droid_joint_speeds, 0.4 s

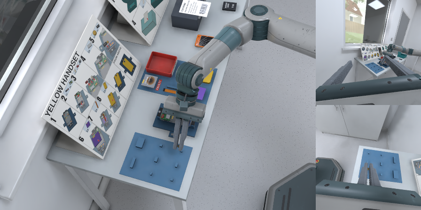R joints 78 28 -75 95 -87 67 -23, 642 29 83, 4 58 -81, 100 -6 0, 7. L joints 4 45 52 119 -68 79 -11, 472 463 287, 72 -69 -7, -66 -71 27, 128. Torso joints 597. Base. Camera 444 546 1407, 20 -43 -88, -96 -26 -10

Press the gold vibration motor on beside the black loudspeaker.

[-0.06, 0.40, 0.04, 0.11, 0.18, 0.04, -0.31, 1.00, 0.00, 0.01, 0.00, -0.01, 0.00, 0.00, 0.00, 0.00, -0.003, 0.000, 0.000, 0.000]
